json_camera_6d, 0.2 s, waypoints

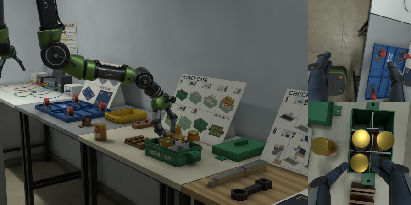R 53 113 1588, 23 97 -5, -66 12 -74, 53, tips 0 -36 146, 12 34 147, -12 34 147. L -821 -177 2270, 2 91 42, 76 -29 59, 126, tips 0 75 145, 12 -74 147, -12 -74 147. Base. Camera 507, 0 -98 -19
{"right": {"position": [0.053, 0.113, 1.588], "rotation": [0.714, -0.205, -0.669, -0.661, 0.118, -0.741], "gripper": 0.053, "thumb": [0.000, -0.036, 0.146], "index": [0.012, 0.034, 0.147], "middle": [-0.012, 0.034, 0.147]}, "left": {"position": [-0.821, -0.177, 2.270], "rotation": [-0.653, -0.308, 0.692, 0.757, -0.290, 0.585], "gripper": 0.126, "thumb": [0.000, 0.075, 0.145], "index": [0.012, -0.074, 0.147], "middle": [-0.012, -0.074, 0.147]}, "base": [0.000, 0.000, 0.000]}

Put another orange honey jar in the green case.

{"right": {"position": [0.026, 0.100, 1.601], "rotation": [0.717, -0.206, -0.666, -0.657, 0.119, -0.745], "gripper": 0.053, "thumb": [0.000, -0.035, 0.145], "index": [0.012, 0.035, 0.147], "middle": [-0.012, 0.035, 0.147]}, "left": {"position": [-0.821, -0.177, 2.270], "rotation": [-0.653, -0.308, 0.692, 0.757, -0.291, 0.585], "gripper": 0.126, "thumb": [0.000, 0.075, 0.145], "index": [0.012, -0.074, 0.147], "middle": [-0.012, -0.074, 0.147]}, "base": [0.000, 0.000, 0.000]}
